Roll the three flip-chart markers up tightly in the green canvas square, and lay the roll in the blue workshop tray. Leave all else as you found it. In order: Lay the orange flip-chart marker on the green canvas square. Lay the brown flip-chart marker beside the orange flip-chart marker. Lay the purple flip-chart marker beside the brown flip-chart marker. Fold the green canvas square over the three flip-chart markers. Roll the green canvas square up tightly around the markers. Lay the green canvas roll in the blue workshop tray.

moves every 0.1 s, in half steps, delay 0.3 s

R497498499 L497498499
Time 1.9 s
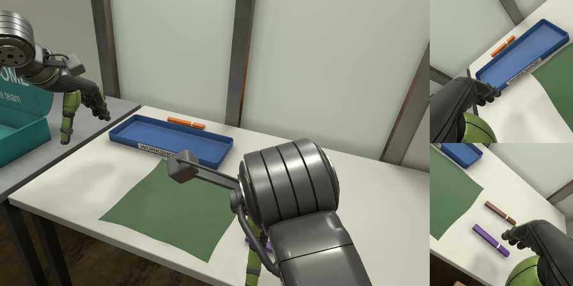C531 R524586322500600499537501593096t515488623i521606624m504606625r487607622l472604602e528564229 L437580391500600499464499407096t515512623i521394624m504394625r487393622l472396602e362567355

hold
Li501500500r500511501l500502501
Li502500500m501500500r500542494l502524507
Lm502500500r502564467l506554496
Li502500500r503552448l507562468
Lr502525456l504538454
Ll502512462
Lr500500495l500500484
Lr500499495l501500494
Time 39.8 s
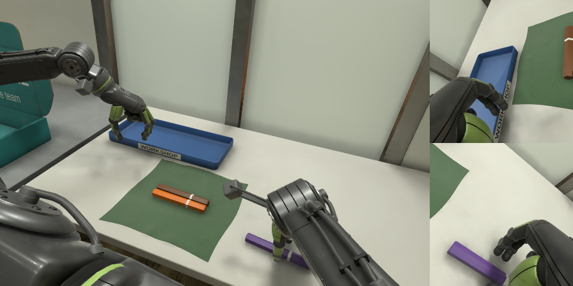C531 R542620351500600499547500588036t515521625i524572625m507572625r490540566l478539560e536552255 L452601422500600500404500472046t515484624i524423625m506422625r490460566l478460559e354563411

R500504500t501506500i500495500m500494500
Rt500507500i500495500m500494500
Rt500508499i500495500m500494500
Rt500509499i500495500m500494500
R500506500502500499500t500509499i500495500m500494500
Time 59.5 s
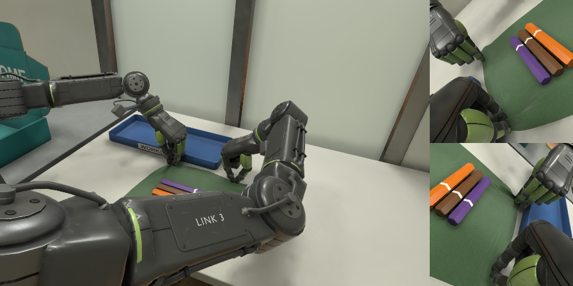C531 R521621406500600500408500539000t515536622i517547624m506543564r490540558l479541552e524576329 L477621423500600500407500536000t515455625i515440626m506456569r490460562l479461556e386573406

R497492499t500478499i499515500m500501502 Lm500500497r500499498
R499488498t500497500i500505500 Lm500500497l500499499
R499486498t499506500i500499500 Lm500499498l500499499
R499488498t500509501 Lr499499499
R501488497t500506500 Ll500499499
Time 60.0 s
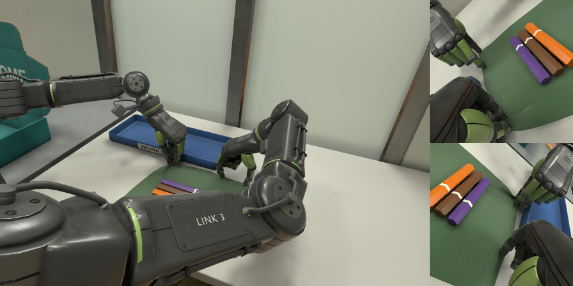C531 R521621406500600500408500539038t516508624i515579625m506543574r490540566l478539559e524576329 L477621423500600500407500536000t515455625i515440626m507456565r491460558l479460552e386573406

R501488497 Lr499499499
R499488498 Lr500498499
R499488498
R501488497
R501488497
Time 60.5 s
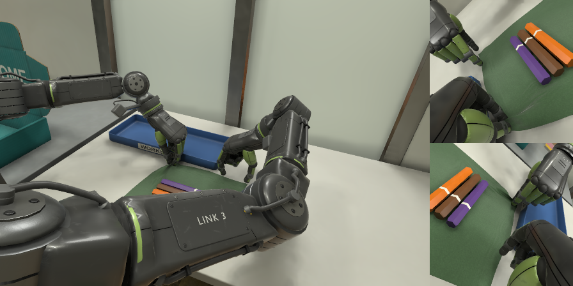C531 R522618405500600500408500539031t515515624i515579625m506544575r490540566l478539560e524575329 L477621423500600500407500536000t515455625i515440626m507455563r490459556l478459551e386573406

R501488497
R498490496
hold
R497498499
hold
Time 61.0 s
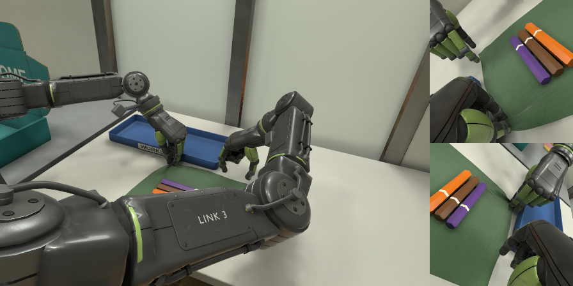C531 R522615405500600500408499539031t515515624i515579625m506544575r490540566l478539560e525574329 L477621423500600500407500536000t515455625i515440626m507455563r490457556l478459551e386573406

hold
R493506499500502500500
R488518499500504500500
R490526498
R495526498
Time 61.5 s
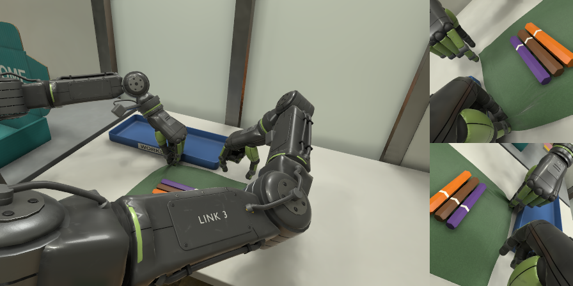C531 R523615405500600500408499539031t515515624i515579625m506544575r490540566l478539560e525574329 L477621423500600500407500536000t515455625i515440626m507455563r490457556l478459551e386573406

R497520499
R497510499
R497506499
Rt500501500i500498500
R498504496t500506500i501494500m500500498r500500499l500500499
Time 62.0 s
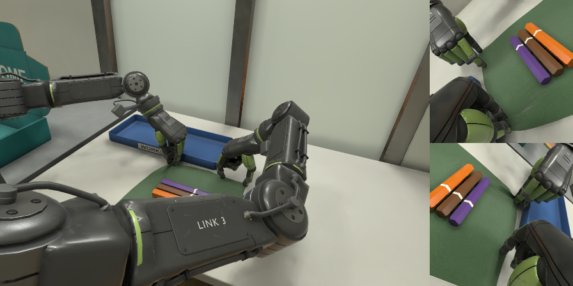C531 R521621405499600500408499540031t515515624i515579625m506544575r490540566l478539560e524577328 L477621423500600500407500536000t515455625i515440626m507455563r490457556l478459551e386573406

Rt500510499i501489499m500500497r500500497l501500497
Rt500511499m500500497
Rt500507499m500500497r500500497
R499502498t500502501i500496500m500500497r500500497l500500498
Ri500497500m500500497l500500498
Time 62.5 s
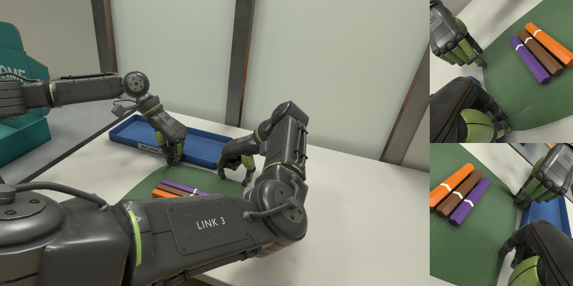C531 R521621405500600500408500540026t515518624i516574625m506544573r490540565l479539558e524577328 L477621423500600500407500536000t515455625i515440626m507455563r490457556l478459551e386573406

Rt500499501i500498500m500500497r499501498l500501498
Rt500499500i500499500m500500499l500501500
Rt500499500i500499500m500500501r500501501
Rm500500502r500500502l500500502
Rt500503500i500495499m500500502
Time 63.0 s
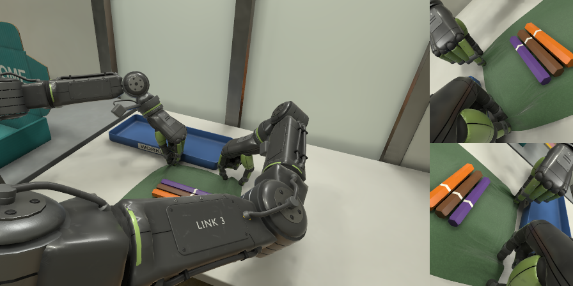C531 R521621405499600500408499540017t515525624i516569625m506544568r490541560l479540555e524577328 L477621423500600500407500536000t515455625i515440626m507455563r490457556l478459551e386573406

R499502498500502500500t500508499i500491498m500500499r500500499l500500499
R497504499t501509498i501491498m500500497r500500497
Rt501508498i501493498l501501498
R495502498t501506499i501495499m500500497r500501497l501501498
Rm500500497r500501497l500501498
Rt500502500l500500498
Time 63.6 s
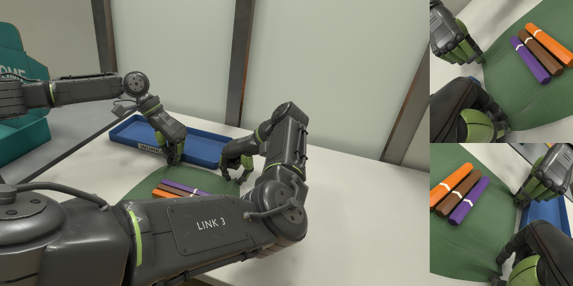C531 R521621405500600500409500541005t516532622i516560623m506544567r490541560l478540555e524577328 L477621423500600500407500536000t515455625i515440626m507455563r490457556l478459551e386573406

R497500499t500502500i500497500m500501498l500500498
R496502500t500502500r499501499
Rt500503500i500497500l500501499
Ri500497500
Rt499503500r500501499
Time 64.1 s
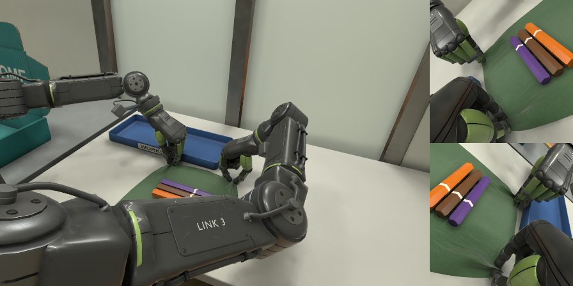C531 R521622405499600500409499541000t516537622i517556623m506544563r490542557l478541552e524577328 L477621423500600500407500536000t515455625i515440626m507455563r490457556l478459551e386573406

R496502500t500503500i501496499
Rt500504500
Rt500504499i501495499
hold
Rt499505499i500494498
R496502497t500505499
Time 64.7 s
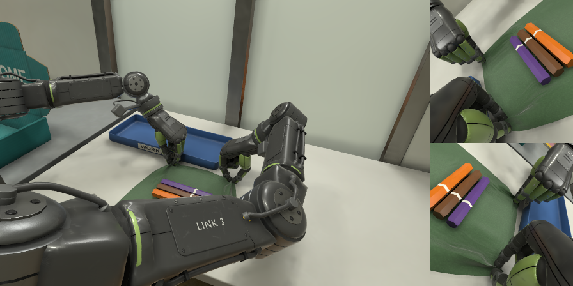C531 R520621405500600500409499541000t516539622i517554623m506545563r490543556l478542551e524577328 L477621423500600500407500536000t515455625i515440626m507455563r490457556l478459551e386573406

hold
Rt500506498i501494498
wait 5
R496492495 L497488495
R493480490 L495478489
R491466486 L493466486
R491462486 L493464486
R495474489 L494476492
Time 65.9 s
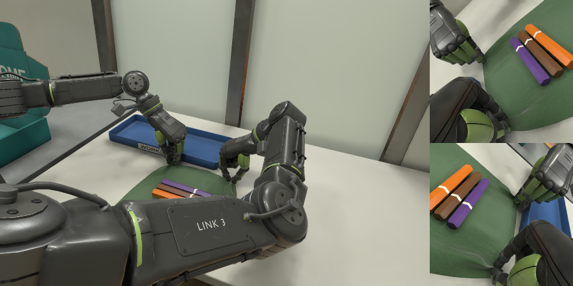C531 R520621405500600500409500541000t516539623i517554624m506545563r490543556l478542551e524577327 L477620422500600500407500536000t515455625i515440626m507455563r490457556l478459551e386573406

hold
hold
L499498498
hold
R497496499
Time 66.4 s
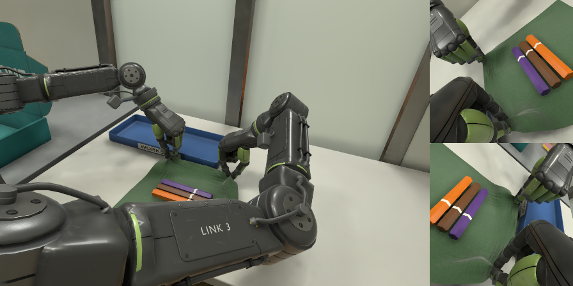C531 R519615403500600500409500541000t516539623i517554624m506545563r490543556l478542551e526576325 L476614420500600500407500536000t515455625i515440626m507455563r490457556l478459551e384571408

hold
L496496497
R497496499499500498500
L497498499
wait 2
R492484484514500496500 L490484483513500494500
